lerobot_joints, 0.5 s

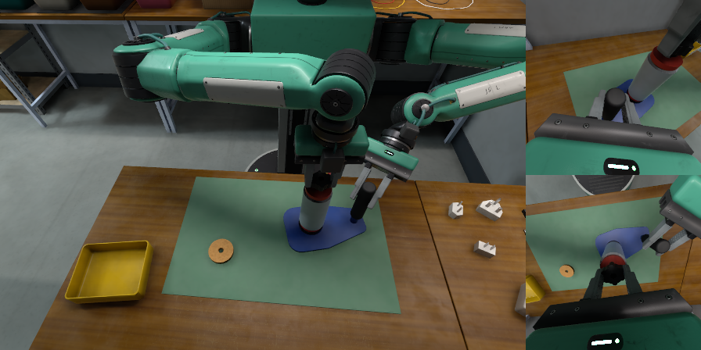R joints 108 13 -86 83 -74 100 -112, 583 17 196, 0 -1 -100, -6 100 -1, 37. L joints 113 53 -112 132 46 -45 -110, 566 119 115, 69 -45 -57, -54 -84 0, 30. Torso joints 540. Base. Camera 910 -55 621, -61 -7 -79, -8 100 -3
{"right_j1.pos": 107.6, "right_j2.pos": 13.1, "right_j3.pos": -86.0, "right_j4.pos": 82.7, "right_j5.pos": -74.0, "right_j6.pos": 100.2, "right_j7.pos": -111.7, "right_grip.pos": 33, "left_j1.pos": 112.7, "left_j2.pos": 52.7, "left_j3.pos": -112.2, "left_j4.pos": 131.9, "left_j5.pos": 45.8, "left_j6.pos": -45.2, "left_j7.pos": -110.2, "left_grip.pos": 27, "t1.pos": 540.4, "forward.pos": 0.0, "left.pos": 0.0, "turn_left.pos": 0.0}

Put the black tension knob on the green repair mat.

{"right_j1.pos": 106.8, "right_j2.pos": 12.7, "right_j3.pos": -84.0, "right_j4.pos": 82.2, "right_j5.pos": -75.1, "right_j6.pos": 101.9, "right_j7.pos": -141.4, "right_grip.pos": 22, "left_j1.pos": 112.7, "left_j2.pos": 52.8, "left_j3.pos": -112.1, "left_j4.pos": 131.8, "left_j5.pos": 45.9, "left_j6.pos": -44.9, "left_j7.pos": -110.3, "left_grip.pos": 14, "t1.pos": 540.1, "forward.pos": 0.2, "left.pos": 0.1, "turn_left.pos": 0.0}
